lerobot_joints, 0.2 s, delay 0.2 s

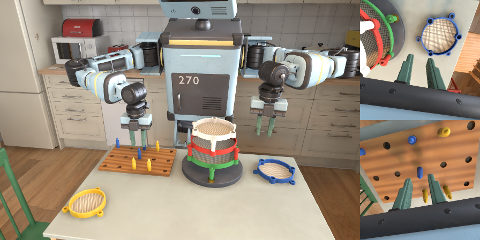R joints 93 53 -93 123 -102 84 -110, 376 -220 192, 0 1 -100, -2 100 1, 30. L joints 110 57 -94 122 93 -89 57, 394 248 286, 0 0 -100, 13 99 0, 26. Torso joints 489. Base. Camera 1178 65 673, -90 -13 -41, -14 99 0
{"right_j1.pos": 93.4, "right_j2.pos": 53.1, "right_j3.pos": -92.6, "right_j4.pos": 123.1, "right_j5.pos": -101.8, "right_j6.pos": 83.7, "right_j7.pos": -110.3, "right_grip.pos": 28, "left_j1.pos": 109.9, "left_j2.pos": 56.6, "left_j3.pos": -94.2, "left_j4.pos": 121.6, "left_j5.pos": 92.7, "left_j6.pos": -88.5, "left_j7.pos": 57.4, "left_grip.pos": 23, "t1.pos": 489.2, "forward.pos": 0.0, "left.pos": 0.0, "turn_left.pos": 0.0}

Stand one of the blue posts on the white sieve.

{"right_j1.pos": 92.7, "right_j2.pos": 52.9, "right_j3.pos": -93.1, "right_j4.pos": 122.6, "right_j5.pos": -102.7, "right_j6.pos": 83.0, "right_j7.pos": -110.6, "right_grip.pos": 28, "left_j1.pos": 104.8, "left_j2.pos": 66.5, "left_j3.pos": -98.7, "left_j4.pos": 118.9, "left_j5.pos": 85.8, "left_j6.pos": -82.8, "left_j7.pos": 37.7, "left_grip.pos": 23, "t1.pos": 489.0, "forward.pos": -0.2, "left.pos": 0.0, "turn_left.pos": 0.0}
